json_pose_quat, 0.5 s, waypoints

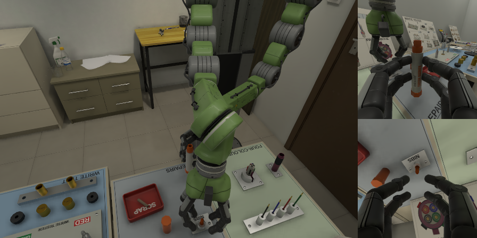R 701 -307 71, 26 -9 -96, 28 96 -1, 26, tips 18 -21 146, 18 21 146, -18 21 147, -18 -21 147. L 530 -307 100, 81 -59 0, -59 -81 0, 14, tips 18 14 146, 18 -16 146, -18 -16 146, -18 15 146. Base. Camera 903 -391 564, -76 10 -65, 14 99 0
{"right": {"position": [0.701, -0.307, 0.071], "rotation": [0.136, 0.138, 0.981, -0.024], "gripper": 0.026, "thumb": [0.018, -0.021, 0.146], "index": [0.018, 0.021, 0.146], "middle": [-0.018, 0.021, 0.147], "ring": [-0.018, -0.021, 0.147]}, "left": {"position": [0.530, -0.307, 0.100], "rotation": [0.221, 0.673, -0.219, 0.671], "gripper": 0.014, "thumb": [0.018, 0.014, 0.146], "index": [0.018, -0.016, 0.146], "middle": [-0.018, -0.016, 0.146], "ring": [-0.018, 0.015, 0.146]}, "base": [0.000, 0.000, 0.000]}

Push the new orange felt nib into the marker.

{"right": {"position": [0.701, -0.307, 0.061], "rotation": [0.139, 0.138, 0.980, -0.022], "gripper": 0.024, "thumb": [0.018, -0.019, 0.146], "index": [0.018, 0.019, 0.146], "middle": [-0.018, 0.018, 0.147], "ring": [-0.018, -0.018, 0.147]}, "left": {"gripper": 0.001, "thumb": [0.019, -0.014, 0.131], "index": [0.019, 0.027, 0.116], "middle": [-0.017, 0.026, 0.119], "ring": [-0.017, -0.025, 0.120]}}
